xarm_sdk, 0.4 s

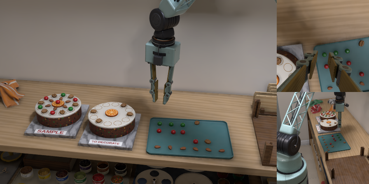R 551 594 130, 1 2 -100, -27 -96 -2, 32. Camera -780 504 883, 87 12 -48, 13 -99 0
arm.set_servo_cartesian([550.7, 593.7, 129.8, -179.0, -0.1, -15.4])
arm.set_gripper_position(156)

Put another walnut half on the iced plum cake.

arm.set_servo_cartesian([554.1, 491.7, 108.1, -180.1, 0.0, -4.9])
